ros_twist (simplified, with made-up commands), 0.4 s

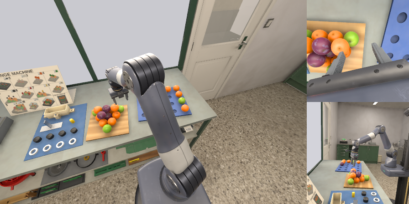R 575 189 134, 9 3 -100, 24 -97 -1, 69. Base. Camera 16 131 703, 63 -19 -75, -29 -96 0

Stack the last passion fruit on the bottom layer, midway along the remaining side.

twist: {linear: {x: 0.084, y: -0.226, z: -0.013}, angular: {x: 0.01, y: -0.01, z: 0.28}}
gripper: {position: 0.069}
cmd_vel: {linear: {x: 0.000, y: 0.000}, angular: {z: 0.000}}
